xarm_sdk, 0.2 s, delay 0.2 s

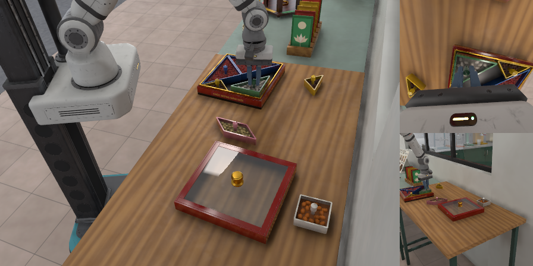R 570 -3 77, 0 0 -100, -98 20 0, 14. Camera 442 -987 741, -5 75 -66, 100 -1 -9
arm.set_servo_cartesian([570.5, -3.4, 76.6, 179.8, -0.2, -101.8])
arm.set_gripper_position(111)

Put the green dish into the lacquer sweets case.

arm.set_servo_cartesian([570.4, -6.1, 67.6, 179.8, -0.2, -101.8])
arm.set_gripper_position(3)
